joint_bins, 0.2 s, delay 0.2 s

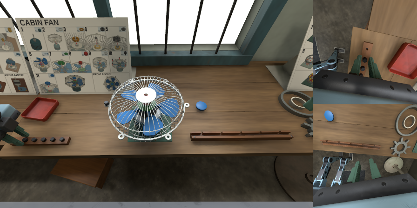R joints 144 76 -98 118 -77 101 23, 414 -386 996, 0 0 -100, 33 -94 0, 27. L joints 102 85 -85 113 83 -79 -61, 405 459 812, 0 0 -100, 100 -1 0, 22. Torso joints 367. Base. Head 0 52. Camera 203 0 1261, 62 0 -79, 0 -100 0

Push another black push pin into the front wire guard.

128 128 128 128 128 128 128 61 128 128 128 128 128 128 128 50 128 128 128 128 128 128
